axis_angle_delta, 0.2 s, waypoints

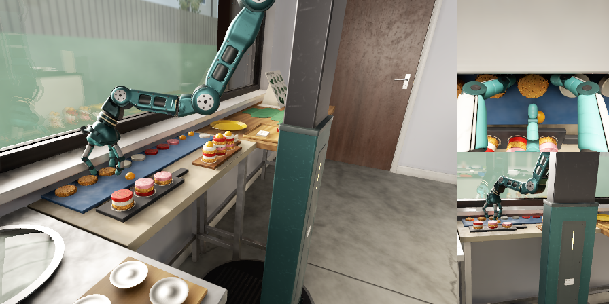R 458 274 30, -1 0 -100, -45 -89 0, 68, tips 0 -42 152, 37 21 152, -36 21 152. Base. Camera -292 851 426, 43 -83 -35, -88 -47 4

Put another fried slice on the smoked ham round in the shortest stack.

position: 0.0 0.0 -0.5; rotation: 0.37 -0.93 0.06 0.1; gripper: 6.8; thumb: 0.0 0.0 0.0; index: 0.0 0.0 0.0; middle: 0.0 0.0 0.0
base: 0.0 0.0 0.0
